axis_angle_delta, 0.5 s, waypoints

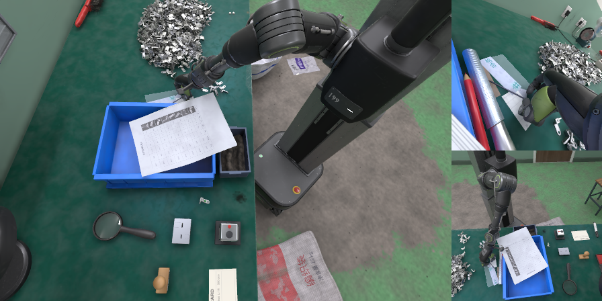R 363 -459 771, 21 5 -98, -17 -98 -9, 6, tips 19 34 96, 21 64 96, 6 50 70, -12 46 63, -26 44 58. Camera 661 17 1501, -33 -24 -91, -72 69 8

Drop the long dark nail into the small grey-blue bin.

position: 0.1 0.1 -1.1; gripper: 0.7; thumb: -0.1 0.0 0.1; index: 0.0 0.2 0.1; middle: 0.0 -0.1 0.0; ring: 0.1 0.0 0.0; little: 0.0 0.0 0.0
